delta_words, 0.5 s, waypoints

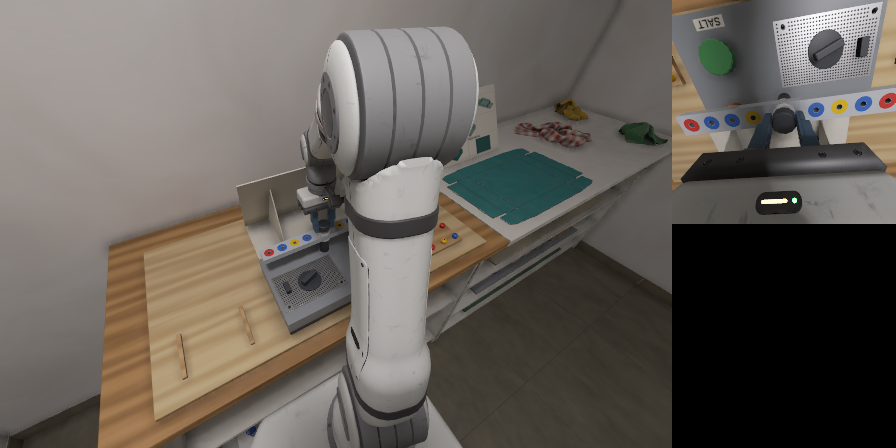R -34 496 520, 0 100 1, -90 1 -44, 33. Base. Camera 660, 0 69 73, 100 0 0

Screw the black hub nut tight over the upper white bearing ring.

R left 1 up 1 near 1 ccw 10 open 15 B500500500
